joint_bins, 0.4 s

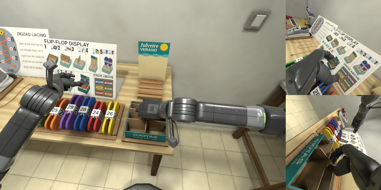R joints 64 41 -87 122 35 -46 2, 410 -18 957, 51 2 -86, 12 99 9, 16, tips 15 31 124, 24 63 126, 7 63 125, -10 41 66, -21 39 59. L joints 16 43 -14 125 10 -73 110, 516 292 1063, 69 -43 -57, -53 -85 0, 47, tips 15 -16 124, 24 -78 125, 6 -77 125, -10 -40 66, -21 -39 59. Torso joints 372. Base. Head 0 48. Camera 71 1 1463, 67 0 -75, 0 -100 0

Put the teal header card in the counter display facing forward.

144 128 146 122 159 119 141 44 128 128 128 128 128 128 128 128 128 128 128 128 128 128 128 128 128 128 128 128 128 128 125 128 128 128 128 128 128 128 128 128 128 128 128 128 128 128 128 128 128 128 128 128
